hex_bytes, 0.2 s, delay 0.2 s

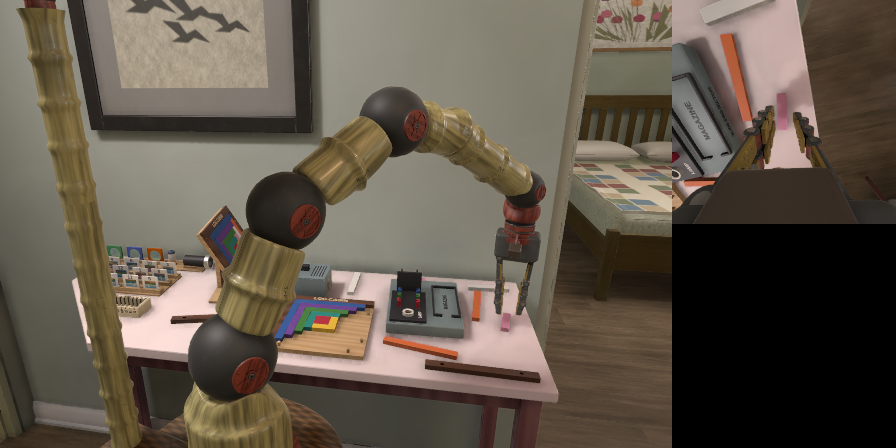R 399 542 961, 0 100 0, 93 0 -38, 30. Base. Camera 596, 0 33 94, 100 1 0

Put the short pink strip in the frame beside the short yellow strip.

8047FF8048037F880AC57800800800
